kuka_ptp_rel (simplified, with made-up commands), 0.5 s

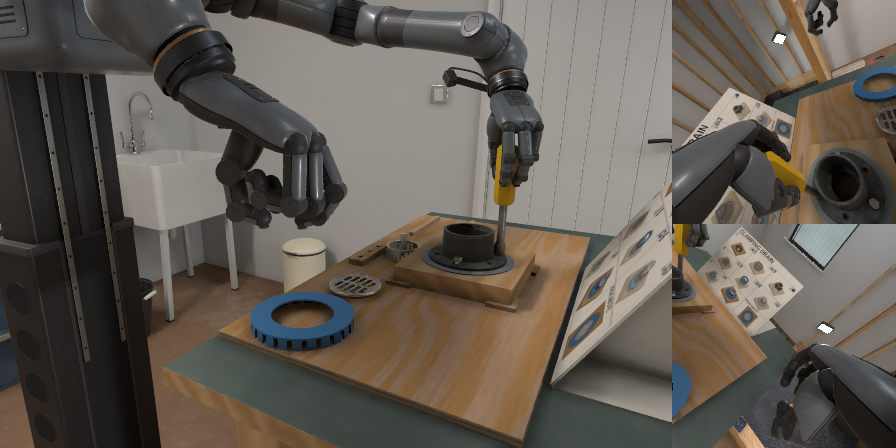R joints 80 86 -98 123 -131 41 -112, 482 -203 205, 1 0 -100, 99 16 1, 9, tips 17 29 107, 25 64 109, 6 44 75, -13 40 67. L joints 50 66 -57 87 104 -52 -43, 620 259 192, 0 1 -100, -46 89 1, 33, tips 17 -22 123, 26 -72 125, 6 -72 125, -13 -41 62. Torso joints 858. Base. Camera 690 -535 319, -41 87 -27, 91 42 0

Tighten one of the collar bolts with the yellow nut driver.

R: PTP_REL {A1 0.03, A2 0.01, A3 0.05, A4 0.18, A5 -0.10, A6 0.17, A7 0.15}
R: GRIP(8.9)
L: PTP_REL {A1 -5.59, A2 4.46, A3 -5.10, A4 15.16, A5 -49.32, A6 8.08, A7 75.72}
L: GRIP(33.1)
L: SET_ring({ring_x 0.2, ring_y 0.7, ring_z 2.4})
